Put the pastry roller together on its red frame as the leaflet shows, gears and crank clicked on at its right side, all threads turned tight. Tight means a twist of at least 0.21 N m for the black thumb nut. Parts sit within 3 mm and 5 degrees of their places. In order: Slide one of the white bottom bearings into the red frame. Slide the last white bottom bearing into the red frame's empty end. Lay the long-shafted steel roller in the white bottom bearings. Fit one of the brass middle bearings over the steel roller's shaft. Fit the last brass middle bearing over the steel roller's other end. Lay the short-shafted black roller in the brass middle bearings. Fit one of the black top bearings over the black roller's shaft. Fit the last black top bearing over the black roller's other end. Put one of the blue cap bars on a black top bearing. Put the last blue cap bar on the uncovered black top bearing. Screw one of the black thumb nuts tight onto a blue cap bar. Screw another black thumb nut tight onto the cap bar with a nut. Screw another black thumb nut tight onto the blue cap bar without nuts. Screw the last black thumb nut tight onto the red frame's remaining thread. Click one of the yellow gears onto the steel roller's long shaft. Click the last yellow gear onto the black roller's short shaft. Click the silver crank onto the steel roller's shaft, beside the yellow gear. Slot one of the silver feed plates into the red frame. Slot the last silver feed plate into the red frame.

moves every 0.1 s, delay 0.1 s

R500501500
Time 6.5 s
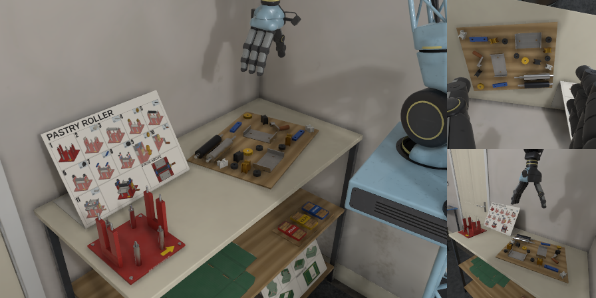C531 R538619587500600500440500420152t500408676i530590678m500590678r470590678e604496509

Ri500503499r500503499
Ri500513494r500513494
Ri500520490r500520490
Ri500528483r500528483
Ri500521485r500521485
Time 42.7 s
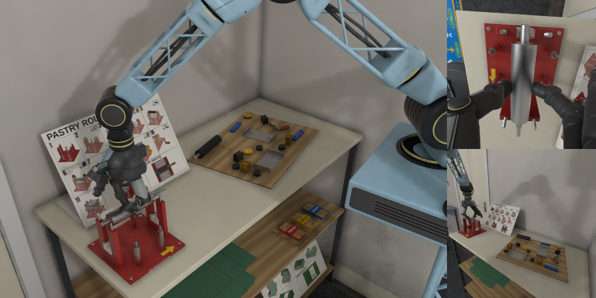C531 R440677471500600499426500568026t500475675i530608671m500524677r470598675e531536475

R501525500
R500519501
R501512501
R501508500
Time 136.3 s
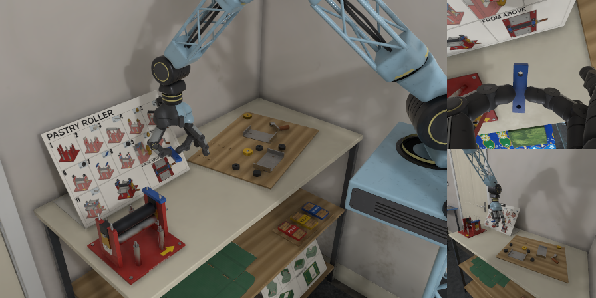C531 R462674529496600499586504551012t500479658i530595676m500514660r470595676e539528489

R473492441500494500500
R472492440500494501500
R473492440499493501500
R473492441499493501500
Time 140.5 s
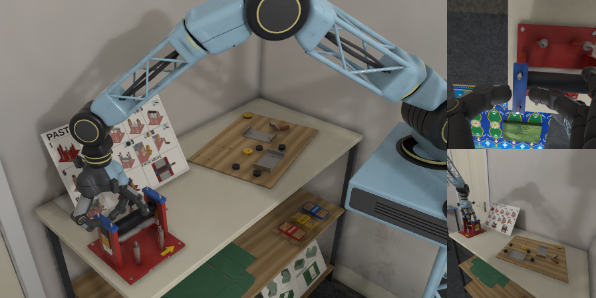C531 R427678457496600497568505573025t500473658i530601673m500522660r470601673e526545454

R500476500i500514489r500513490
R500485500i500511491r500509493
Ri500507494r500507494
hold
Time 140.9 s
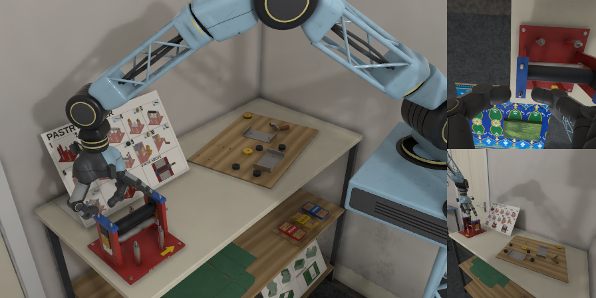C531 R427668457495600497568505573027t500474658i530621660m500524660r470620661e530540454

Rr500502498
hold
Rt500496505m500504505
Rt500480516m500521515
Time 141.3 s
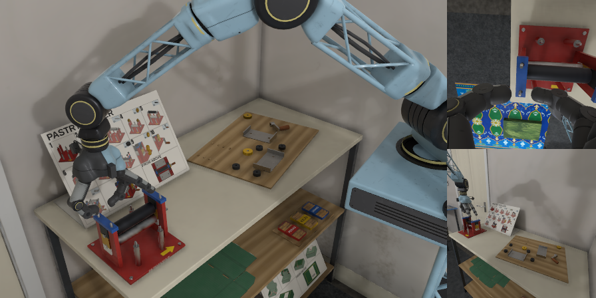C531 R427668457496600497568505573027t500474658i530624657m500524660r470624657e529540454

Rt500455521m500545520
Rt500445514m500557512
Rt500456504m500540503
Rt500472497m500524497
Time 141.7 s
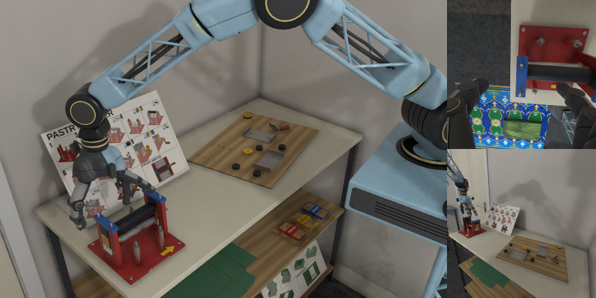C531 R427668457496600497568505573126t500427680i530624657m500576681r470624657e529540454

Rt500487496
hold
Rm500500499
R503498504500497500500t500503500m500495500
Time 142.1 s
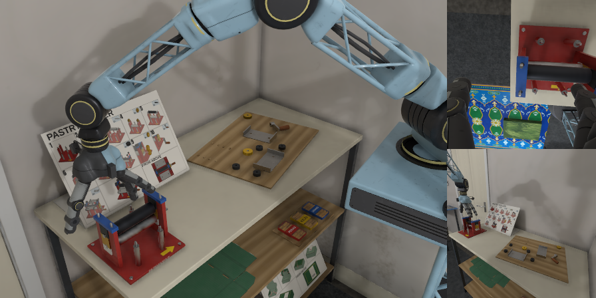C531 R427668457496600497568505573152t500409676i530624657m500590678r470624657e529540454

R508494510500491500500t500506500m500492500
R515492520500484500500t500509500m500491500
R521493527500478500500t500510500m500490500
R524498532500474500500t500509500m500490500
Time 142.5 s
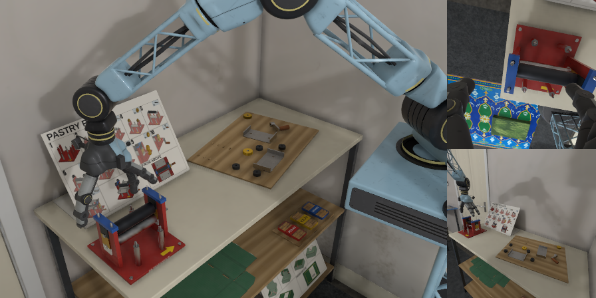C531 R432666463496600497555505584141t500416676i530624657m500580678r470624657e532537458

R525504533500473500500t500508500m500490500e510484533
R526509533500473499500t500507499m500489500
R526511533500473499500t500506499m500489500
R525511533501472500500t500507499m500489500
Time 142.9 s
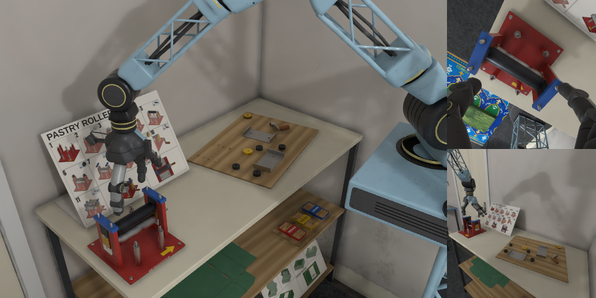C531 R442667476498600496518505598118t500426676i530624657m500567678r470624657e536530470

R525511533501472500500t500507500m500489500
R526511533500473499500t500508500m500489500
R525511533500473499500t500509500m500488500
R525511533500473500500t500509500m500488500
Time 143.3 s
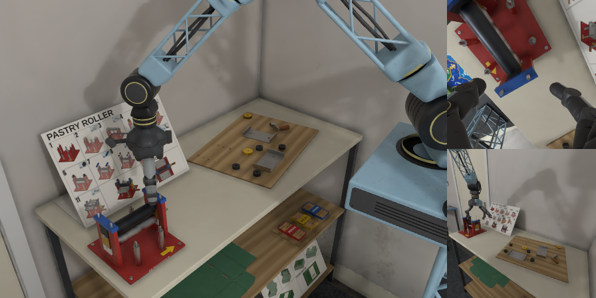C531 R453672490500600496477504597097t500434676i530624657m500554678r470624657e539527482

R525511533501473500500t500509500m500488500
R525512533501473500500t500496500m500489500
R526512533500473500500m500489500
R526511533500473500500m500488500
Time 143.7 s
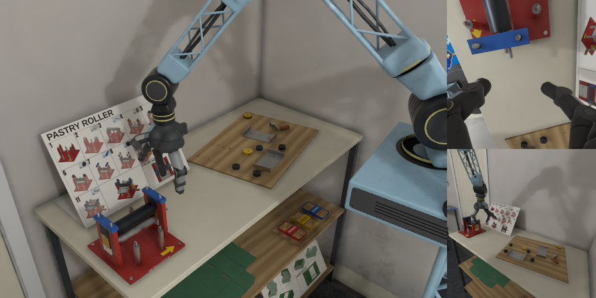C531 R464676504501600497441503581078t500438676i530624657m500540678r470624657e543525494

R525510533501473500500t500507500m500496499
R525511532501473500500t500504500m500499500
R525511533500473500500t500507500m500498500
R525511533500472500500t500507499m500496500
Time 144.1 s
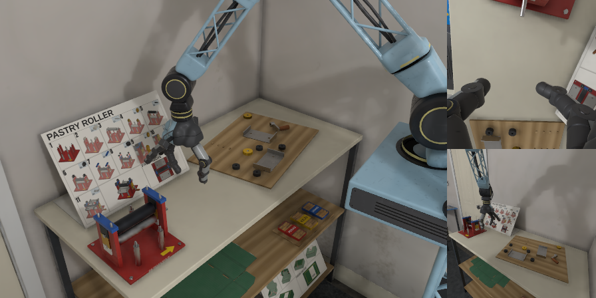C531 R475681517501600498414502551071t500439676i530624657m500533678r470624657e547524506

R526511533500473500500t500510500
R525511533500473500500t500511500
R525511533500473500500t500512500
R525512533500473501500t500512500
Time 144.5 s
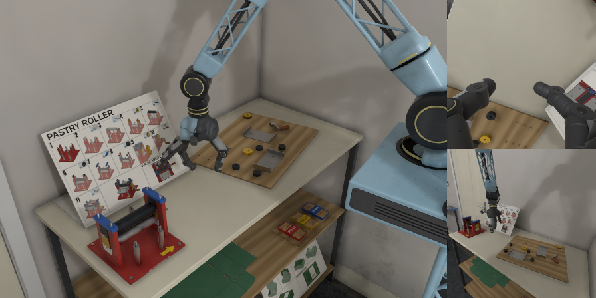C531 R485685531502600499401502513057t500449676i530624657m500529678r470624657e553525519

R526512532500473501500t500512500e520502532
R526511533500473501500t500512500e521503533
R526511534500473500500t500505500m500497500e521504531
R525511533501473500500t500508498i500496503m500485496r500496503e522505530
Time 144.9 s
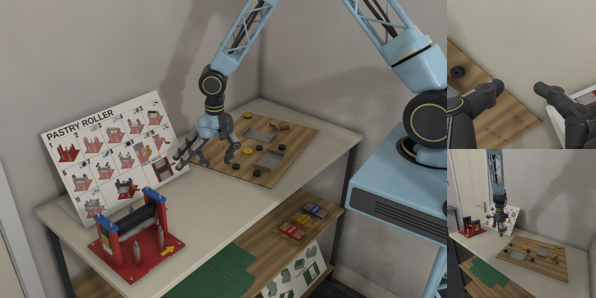C531 R497689545501600500404500473044t500462676i530624657m500529678r470624657e561526532

R524511532500473501500t500502500i500501500m500501500r500501500e523506530
R525511532500473501500t500505500m500504501e524506530
R524511531500474500500
R519509525500480500500
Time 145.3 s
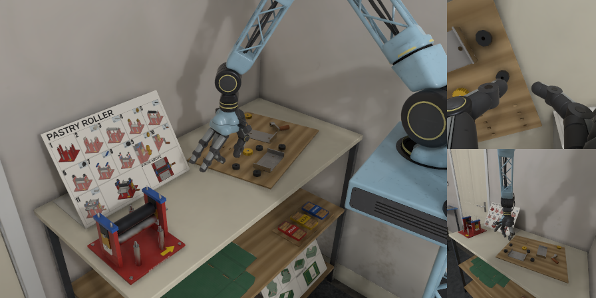C531 R507694559500600500422500437037t500467676i530624657m500527678r470624657e570529545

R513507517500486500500
R507504509500493500500
hold
R500501501500500500500
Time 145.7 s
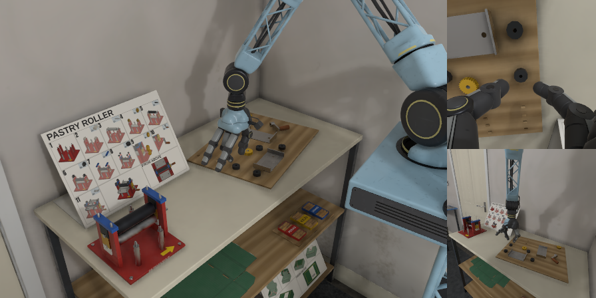C531 R512696565500600500435500424037t500469676i530625657m500529678r470625657e576532553

hold
hold
R500505499
R501512499501500500500
R501518499
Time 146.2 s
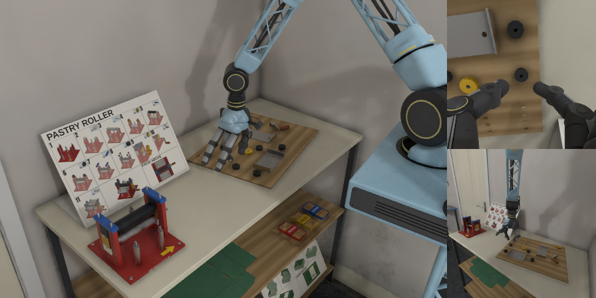C531 R512696565500600500435500424037t500469676i530625657m500529678r470625657e576532553

R500519499
R500517500
R501515501m500499500
R501511499t500504500m500496500
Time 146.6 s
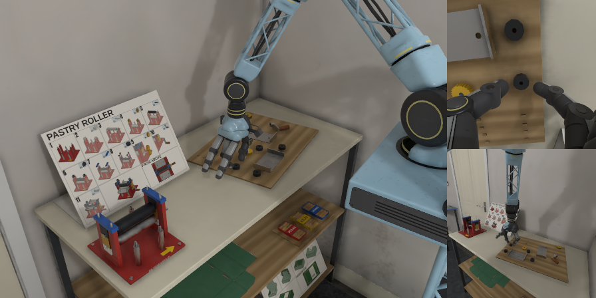C531 R512703565500600500435500424037t500469676i530625657m500529678r470625657e572536554

R500506499t500505500m500495500
Rm500495500
R500502500t500505500m500495500
Rt500504500m500495500
